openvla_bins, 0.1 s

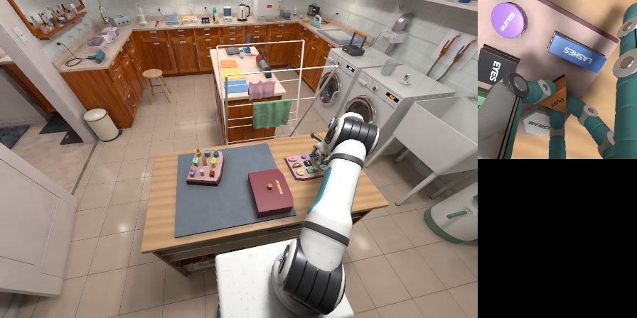R 471 2 1052, 1 62 78, 96 20 -17, 18, tips 0 -17 146, 97 -32 142, 10 13 147, -11 15 146, -90 -31 144. Base. Camera 840, 0 -65 -76

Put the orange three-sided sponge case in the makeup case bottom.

128 127 129 128 128 128 5 128 128 128 128 128 128 128 128 128 128 128 128 128 128 128 128 128 128
